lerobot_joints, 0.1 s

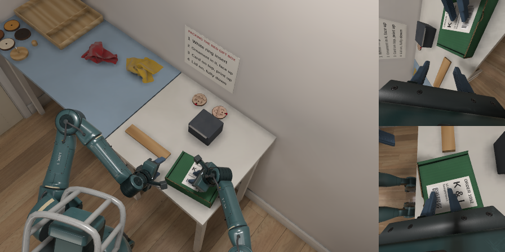R joints 100 27 -102 81 -55 61 -56, 515 -12 884, -6 54 -84, 98 18 5, 28. L joints 125 27 -111 132 -115 86 27, 437 102 954, 75 14 -65, -64 -12 -76, 59. Torso joints 266. Base. Camera 59 -347 2215, 40 33 -85, 66 -76 2
{"right_j1.pos": 99.9, "right_j2.pos": 26.9, "right_j3.pos": -102.1, "right_j4.pos": 81.2, "right_j5.pos": -54.6, "right_j6.pos": 61.1, "right_j7.pos": -56.0, "right_grip.pos": 26, "left_j1.pos": 125.1, "left_j2.pos": 27.2, "left_j3.pos": -111.4, "left_j4.pos": 132.2, "left_j5.pos": -115.4, "left_j6.pos": 86.1, "left_j7.pos": 26.5, "left_grip.pos": 53, "t1.pos": 265.8, "forward.pos": 0.0, "left.pos": 0.0, "turn_left.pos": 0.0}

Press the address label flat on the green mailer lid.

{"right_j1.pos": 98.8, "right_j2.pos": 26.8, "right_j3.pos": -102.4, "right_j4.pos": 81.0, "right_j5.pos": -55.0, "right_j6.pos": 60.4, "right_j7.pos": -56.7, "right_grip.pos": 26, "left_j1.pos": 127.0, "left_j2.pos": 32.2, "left_j3.pos": -111.1, "left_j4.pos": 133.4, "left_j5.pos": -112.6, "left_j6.pos": 84.9, "left_j7.pos": 21.9, "left_grip.pos": 64, "t1.pos": 264.9, "forward.pos": 0.2, "left.pos": 0.1, "turn_left.pos": 0.0}
